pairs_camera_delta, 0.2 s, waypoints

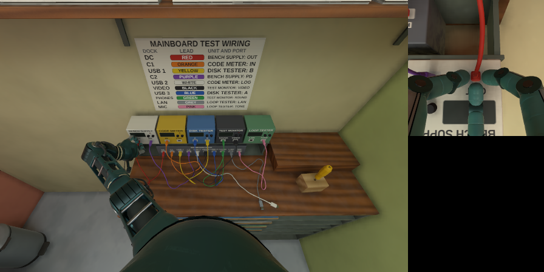R -340 36 820, -1 -25 97, -87 -48 -13, 10, tips 0 -18 152, 15 9 152, -4 3 147. Base. Head 0 50. Camera 814, 0 -64 -77

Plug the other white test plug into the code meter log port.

position x=+0 y=+5 z=-5 rotation rx=+0.0 ry=+0.0 rz=+0.0 grip=+6 thumb thumb_x=+0 thumb_y=-1 thumb_z=+0 index index_x=+1 index_y=+0 index_z=+0 middle middle_x=-7 middle_y=+4 middle_z=+3 | base forward=+0 left=+0 turn_left=+0.0 | head pan=-0.2 tilt=-0.8
